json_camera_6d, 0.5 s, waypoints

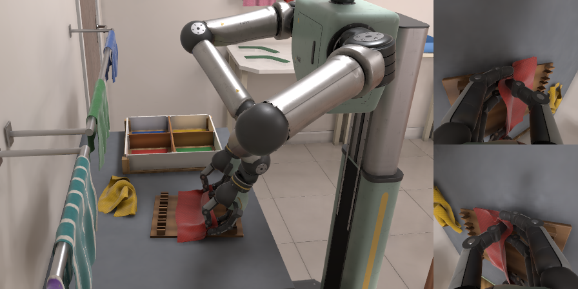R -25 143 1451, -49 79 36, 87 43 25, 0, tips 0 -7 143, 23 -2 144, 0 11 148, -23 -2 144. L -13 227 1284, -49 79 37, -87 -42 -25, 0, tips 0 8 143, 23 4 144, 0 -9 148, -23 3 144. Base. Camera 800, 3 -90 -44
{"right": {"position": [-0.025, 0.143, 1.451], "rotation": [-0.045, -0.435, 0.899, 0.868, 0.428, 0.251], "gripper": 0.000, "thumb": [0.000, -0.007, 0.143], "index": [0.023, -0.002, 0.144], "middle": [0.000, 0.011, 0.148], "ring": [-0.023, -0.002, 0.144]}, "left": {"position": [-0.013, 0.227, 1.284], "rotation": [0.042, 0.441, -0.897, -0.871, -0.423, -0.249], "gripper": 0.000, "thumb": [0.000, 0.008, 0.143], "index": [0.023, 0.004, 0.144], "middle": [0.000, -0.009, 0.148], "ring": [-0.023, 0.003, 0.144]}, "base": [0.000, 0.000, 0.000]}

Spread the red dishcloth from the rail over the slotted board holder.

{"right": {"position": [-0.021, 0.141, 1.450], "rotation": [-0.045, -0.433, 0.900, 0.871, 0.424, 0.248], "gripper": 0.029, "thumb": [0.000, -0.025, 0.145], "index": [0.023, 0.022, 0.147], "middle": [0.000, 0.023, 0.146], "ring": [-0.023, 0.022, 0.147]}, "left": {"position": [-0.009, 0.225, 1.283], "rotation": [0.043, 0.436, -0.899, -0.874, -0.420, -0.245], "gripper": 0.030, "thumb": [0.000, 0.024, 0.145], "index": [0.023, -0.022, 0.147], "middle": [0.000, -0.022, 0.147], "ring": [-0.023, -0.022, 0.147]}, "base": [0.000, 0.000, 0.000]}
